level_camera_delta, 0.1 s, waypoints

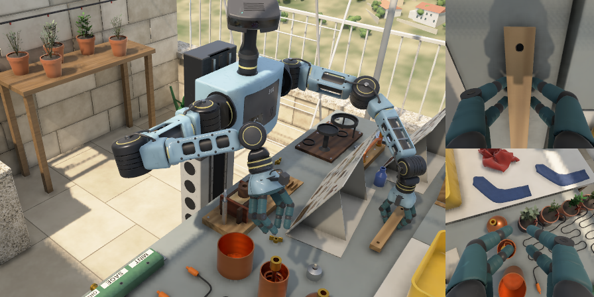R 145 697 783, 27 83 -48, -84 -5 -55, 21, tips 18 -18 131, 19 18 131, -19 18 131, -19 -18 131. L 619 981 1144, 0 100 0, 78 0 -63, 29, tips 18 22 130, 19 -23 131, -19 -23 131, -19 22 131. Base. Camera 1008, 1 53 85, 100 -3 0

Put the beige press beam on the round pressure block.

R500500501500500500501t500500500i500500500m500500500r500500500 L495409499500501500485t500477491i500536481m500536481r500465482 B500500500
